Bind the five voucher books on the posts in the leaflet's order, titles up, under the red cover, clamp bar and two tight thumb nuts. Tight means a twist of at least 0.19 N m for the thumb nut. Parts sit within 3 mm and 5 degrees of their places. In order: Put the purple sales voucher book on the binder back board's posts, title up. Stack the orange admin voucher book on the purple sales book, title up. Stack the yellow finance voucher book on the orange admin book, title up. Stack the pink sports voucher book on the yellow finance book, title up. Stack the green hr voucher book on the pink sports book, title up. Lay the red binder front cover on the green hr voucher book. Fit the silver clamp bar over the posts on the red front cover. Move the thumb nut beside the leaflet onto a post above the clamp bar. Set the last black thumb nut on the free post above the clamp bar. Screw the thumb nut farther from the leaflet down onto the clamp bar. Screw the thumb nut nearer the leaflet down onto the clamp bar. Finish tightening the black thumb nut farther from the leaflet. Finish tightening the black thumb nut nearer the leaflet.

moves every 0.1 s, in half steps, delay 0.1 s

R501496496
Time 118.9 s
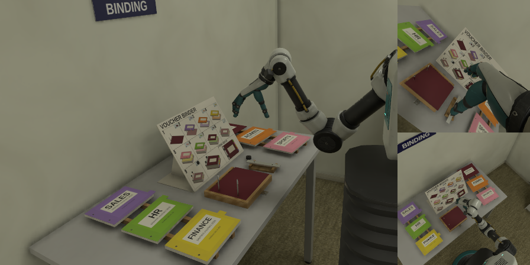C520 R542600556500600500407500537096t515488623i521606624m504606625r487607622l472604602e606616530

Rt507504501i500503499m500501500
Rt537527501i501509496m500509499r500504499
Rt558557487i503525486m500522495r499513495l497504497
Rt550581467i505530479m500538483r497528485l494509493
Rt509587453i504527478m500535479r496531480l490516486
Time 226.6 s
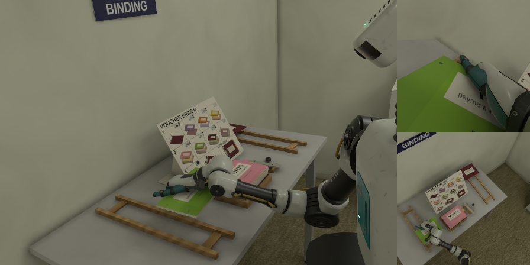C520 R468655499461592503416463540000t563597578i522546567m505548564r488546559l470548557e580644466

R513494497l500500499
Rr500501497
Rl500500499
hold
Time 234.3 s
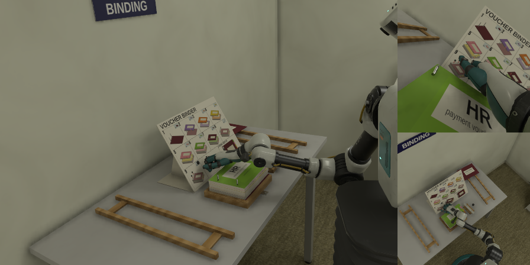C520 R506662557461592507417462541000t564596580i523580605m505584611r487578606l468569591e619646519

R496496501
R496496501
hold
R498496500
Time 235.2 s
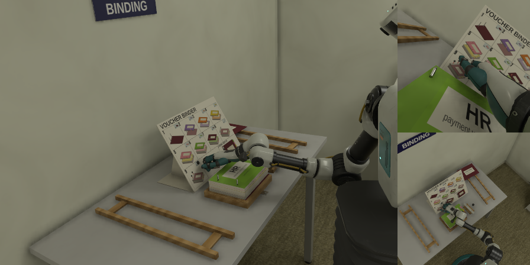C520 R504662558461592507417462541000t564596580i523580605m505584611r487578606l468569591e617646519

R508456494501500502500
R517442490505500503500
R536434480512500509500
R551432469519500515500
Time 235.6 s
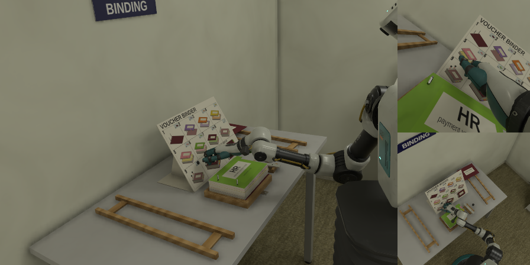C520 R507653556459591509418459540000t564596580i523580605m505584611r487578606l468569591e619644521

R555440466519498517500
R549446468517498514500
R534462477512498509500
R520476484509498506500
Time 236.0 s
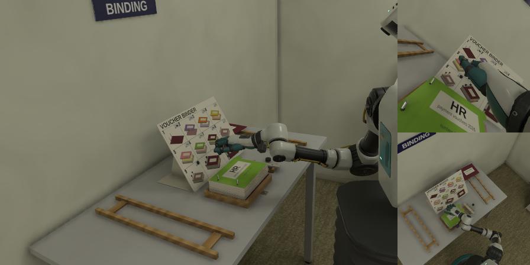C520 R517641551450584520423446534000t564596580i523580605m505584611r487578606l468569591e634641526

R508488492
hold
hold
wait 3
R500498498
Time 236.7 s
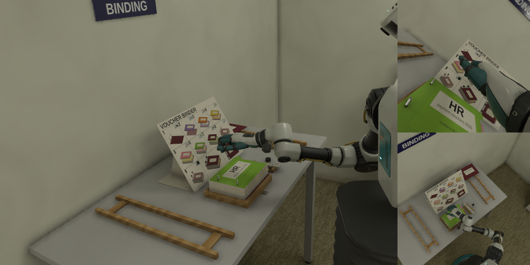C520 R518640550448583522424444532000t564596580i523580605m505584611r487578606l468569591e638638528

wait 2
B500499500
B500495500
B500490500
B500485500
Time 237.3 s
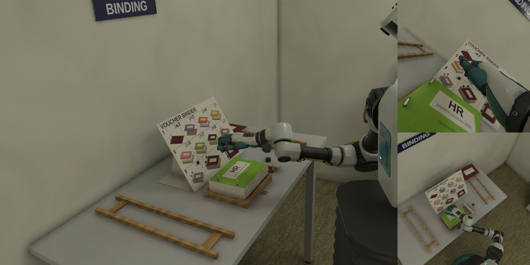C520 R518640551448583522424444531000t564596580i523580605m505584611r487578606l468569591e639638529

B500480500
B500475500
B500470500
B500466500
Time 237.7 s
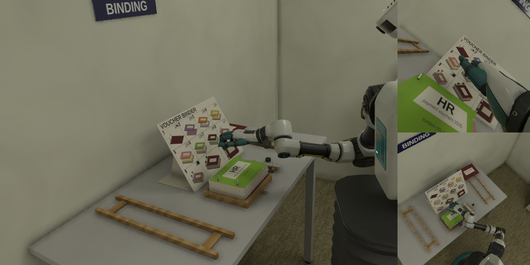C520 R520640560448583522423444532000t564596580i523580605m505584611r487578606l468569591e640638537

B500462500
B500458500
B500455500
B500452501
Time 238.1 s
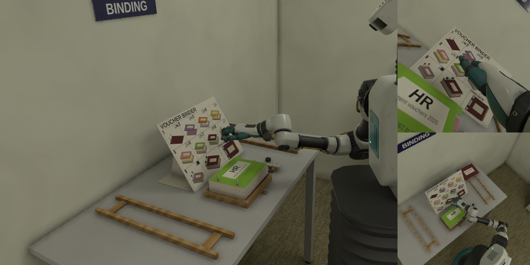C520 R524640576448583522424444532000t564596580i523580605m505584611r487578606l468569591e644638552

B500450501
B500447500
B499445500
B499444500
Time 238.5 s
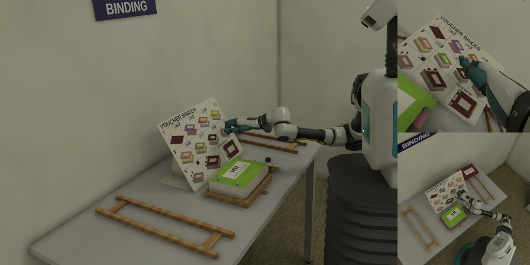C520 R528640597448583522423444531000t564596580i523580605m505584611r487578606l468569591e648638573

B500444500
B500443500
B500445500
B500445500
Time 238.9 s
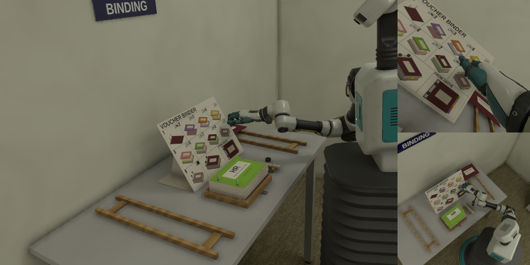C520 R533640621448583521423444531000t564596580i523580605m505584611r487578606l468569591e653638596

B500446500
B500448501
B500451501
B500453500
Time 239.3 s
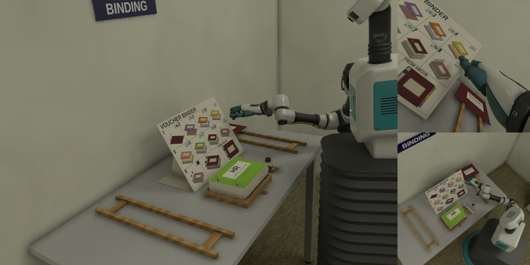C520 R538640643448583521423444531000t564596580i523580605m505584611r487578606l468569591e657638619

B500457500
B500459500
B500464500
B500468500
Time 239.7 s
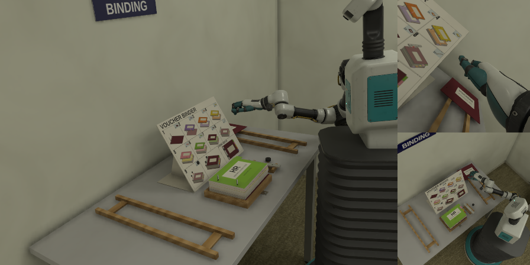C520 R541640661448583521423444531000t564596580i523580605m505584611r487578606l468569591e661639637

B500473500
B500477500
B500482500
B500487500
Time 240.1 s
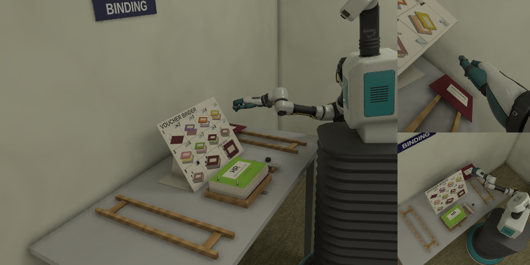C520 R544640672448583521423444531000t564596580i523580605m505584611r487578606l468569591e663639649

B500493500
hold
hold
hold
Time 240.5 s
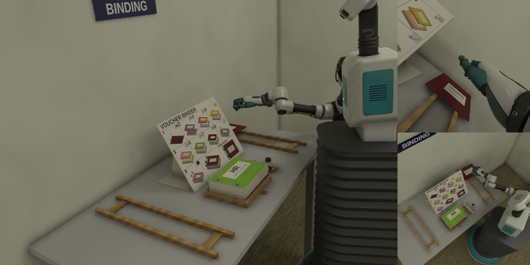C520 R544640674448583521423444531000t564596580i523580605m505584611r487578606l468569591e664639652

hold
hold
hold
hold
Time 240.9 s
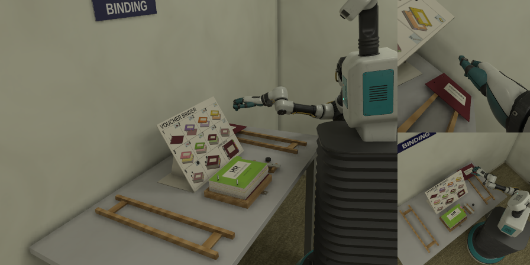C520 R544640674448583521423444531000t564596580i523580605m505584611r487578606l468569591e664638653

hold
R491498504
R478502513
R459508527
R442512537
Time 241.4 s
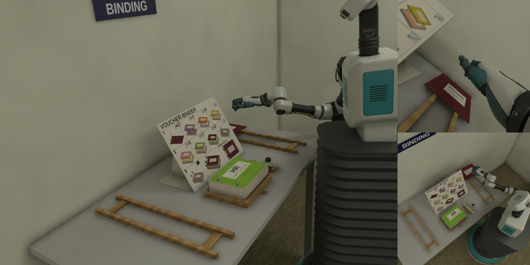C520 R542640676448583521423444531000t564596580i523580605m505584611r487578606l468569591e662639652

R427514548
R419516555
R419520557
R421526555
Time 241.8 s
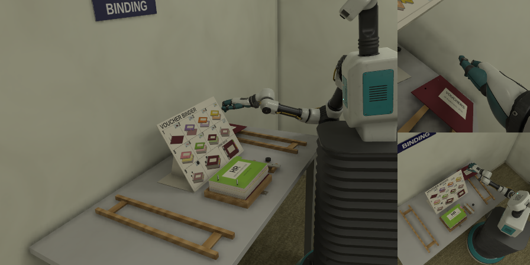C520 R528644685448583521423444531000t564596580i523580605m505584611r487578606l468569591e645643647

R428538551
R438550543
R458564531
R471566520
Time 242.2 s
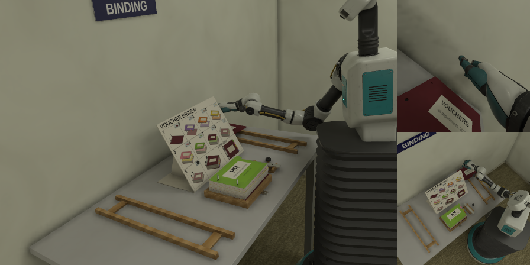C520 R513652696448583521423444531000t564596580i523580605m505584611r487578606l468569591e627641644

R485554511
R490530506
R498512501
hold
